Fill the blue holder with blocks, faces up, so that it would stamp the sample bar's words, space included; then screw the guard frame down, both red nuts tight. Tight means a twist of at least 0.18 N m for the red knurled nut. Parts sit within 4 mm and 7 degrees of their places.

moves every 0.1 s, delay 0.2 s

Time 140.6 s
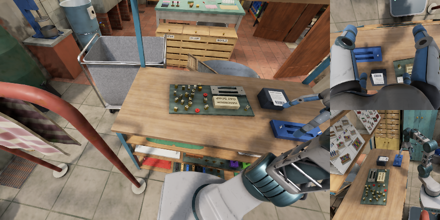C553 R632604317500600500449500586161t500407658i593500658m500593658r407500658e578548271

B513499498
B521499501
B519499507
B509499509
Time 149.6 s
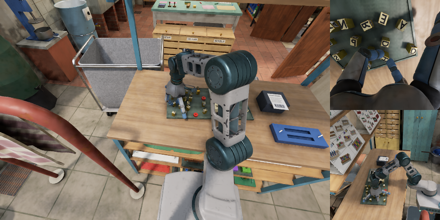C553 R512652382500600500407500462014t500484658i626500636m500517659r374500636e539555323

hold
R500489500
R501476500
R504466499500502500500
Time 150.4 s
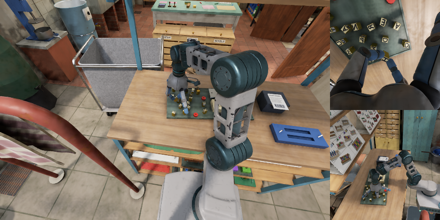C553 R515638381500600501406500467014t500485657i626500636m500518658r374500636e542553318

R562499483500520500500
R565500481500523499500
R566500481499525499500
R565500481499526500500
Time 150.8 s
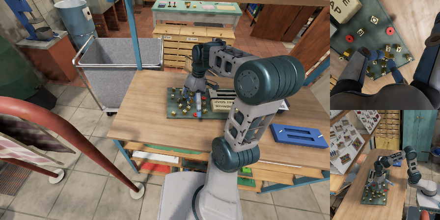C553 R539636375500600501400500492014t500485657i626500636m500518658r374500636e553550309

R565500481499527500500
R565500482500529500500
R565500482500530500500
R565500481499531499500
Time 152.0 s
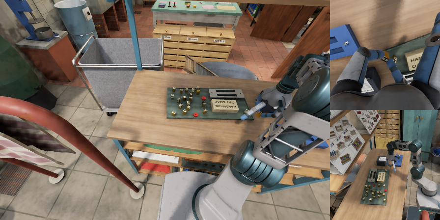C553 R623637351499600500469500595014t500485657i626500636m500518658r374500636e581549295

R565501482500525499500
R565500482500524499500
R565500482500522499500
R562501483500518499500
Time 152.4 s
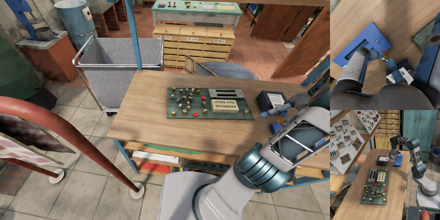C553 R651637343500600500508500600014t500485657i626500636m500518658r374500636e595553298

R556503484501515499500
R542510488501510499500
R528518492500505499500
R515521498500502499500
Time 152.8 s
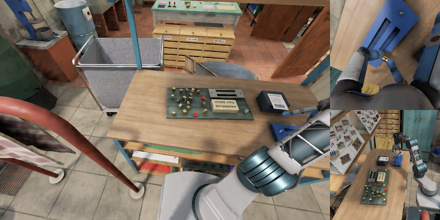C553 R676638335499600500533500594014t500485657i626500636m500518658r374500636e613563299

R506518500
R501509500
R499503500
R499500501
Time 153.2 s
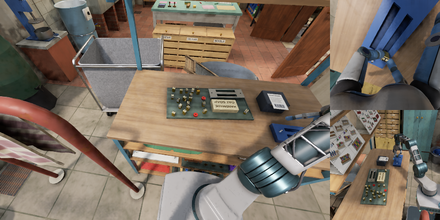C553 R682646334500600500536500593014t500485657i626500636m500518658r374500636e620568300

hold
hold
hold
R500500500500501500500
R502502500500502500500
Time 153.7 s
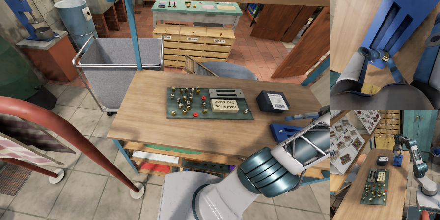C553 R682646334500600500536500593014t500485657i626500636m500518658r374500636e619568300

R502503499500502500500
R501504499
R500505500500501500500
R501505500
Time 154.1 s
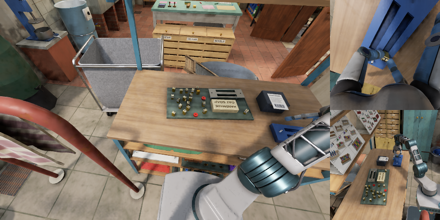C553 R682647334500600500538500592014t500485657i626500636m500518658r374500636e620569300

R501505500
R501505500
R500505500
hold
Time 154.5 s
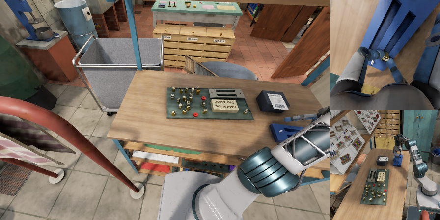C553 R683650334500600500539500592014t500485657i626500636m500518658r374500636e621569300

hold
hold
Rt500499500m500498499
Rt500499500m500499500
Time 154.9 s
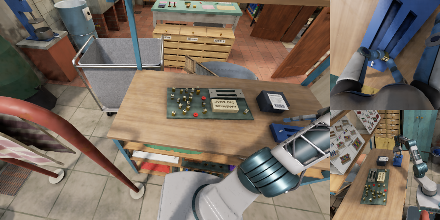C553 R683651334500600500539500592014t500485657i626500636m500518658r374500636e621570301

Rt500499500m500502500
Rt500498500m500504500
Rt500497500m500504500
hold
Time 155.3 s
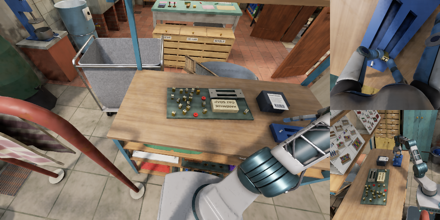C553 R683651334500600500539500592018t500483657i626500636m500519658r374500636e621570301

hold
Rt500499500i499500501r501500501
R500498500t500499500m500499499
R500493500t500499500i498500502r502500502
R500487500
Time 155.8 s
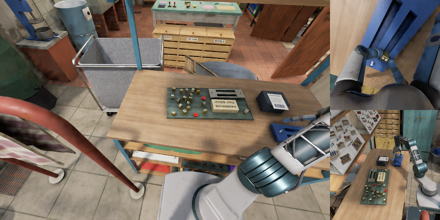C553 R683651334500600500539500592024t500480657i626500636m500523658r374500636e621570301

R500480500
R499476500
R496475502
R489479505500501500500
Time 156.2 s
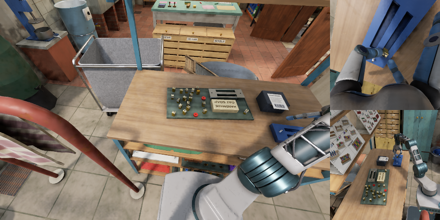C553 R683644334500600500539500592024t500479657i624500638m500522658r376500638e620569300

R475487512500503500500
R462495519500505500500
R451499525500508500500
R445500527500510501500
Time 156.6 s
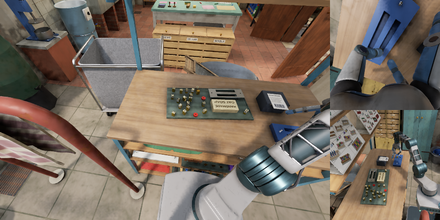C553 R675637337500600500542500591024t500479657i624500638m500522658r376500638e615565300

R442500528500511501500
R442499528500511501500
R442499528500511501500
R443500528499511501500
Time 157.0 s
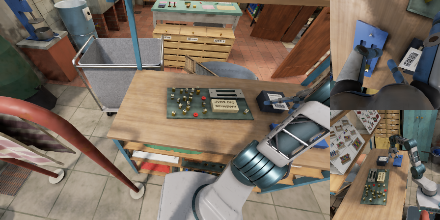C553 R652637349501600501555499584024t500479657i624500638m500522658r376500638e599557304

R445500527499510500500e472494506
R449500525500508500500e475495505
R457501520500506501500
R467505516500504501500
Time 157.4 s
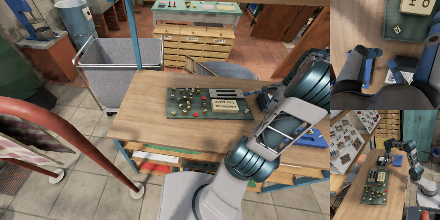C553 R628637361501600500567499574024t500479657i624500638m500522658r376500638e585553307

R480514510
R491521505
R497522502
R499518501
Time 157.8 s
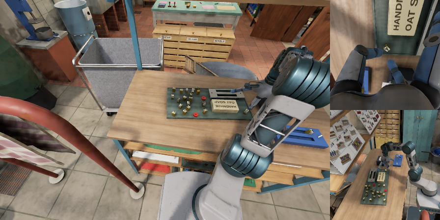C553 R616641367501600500571500570024t500479657i624500638m500522658r376500638e578552310

R500509500
hold
hold
R500502501
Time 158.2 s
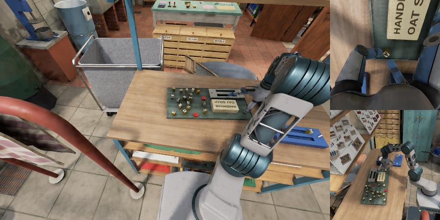C553 R615647367500600500571500570024t500479657i624500638m500522658r376500638e579553312

R500505502
R500509502
R500512501
R500511500
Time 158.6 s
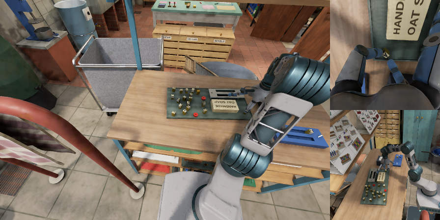C553 R615648368500600500571500570024t500479657i624500638m500522658r376500638e579553312

R500508500
R500504500
hold
hold
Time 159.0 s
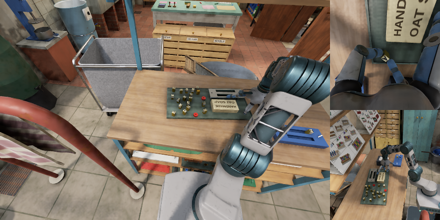C553 R615653368500600500571500570024t500479657i624500638m500522658r376500638e580554314

hold
Rt500505500i502500498m500494500r498500498
hold
Ri502500498r498500498
Rt500502500m500497500
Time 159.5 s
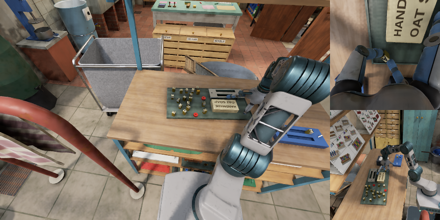C553 R615653368500600500571500570019t500481658i625500637m500519658r375500637e580554314

Rt500503500m500495499
Rt500504499m500494498
Rt500505499m500493497
Rt500505498m500492496
Rt500505497m500491495
Rt500505496
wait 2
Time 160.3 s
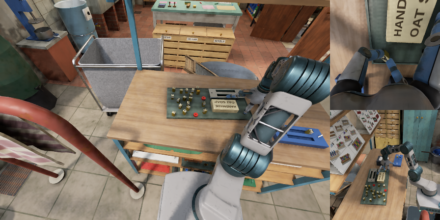C553 R615653368500600500571500570014t500484658i626500636m500517658r374500636e580554314

R500488500
R500475500
R501462499500498500500
R503456499500496500500
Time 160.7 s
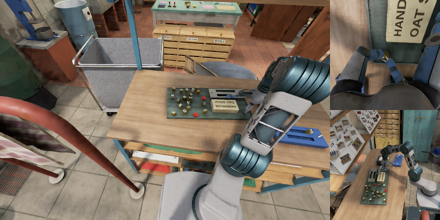C553 R615651368500600500571500570014t500484657i626500636m500517658r374500636e580554313

R510463495500494500500
R521475489500493500500
R536488481500490501500
R548497474500486501500
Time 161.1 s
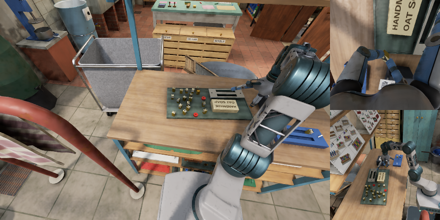C553 R617635367500600500567499574014t500484657i626500636m500517658r374500636e578552309

R555501470500483500500
R557501469500482500500
R558501469500482499500
R559501469500482499500
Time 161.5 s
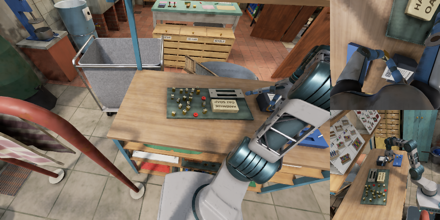C553 R636632357500600500551500586014t500484657i626500636m500517658r374500636e588553304

R557501470500483499500
R554501471500486499500
R547505475500490499500
R538511480500493499500
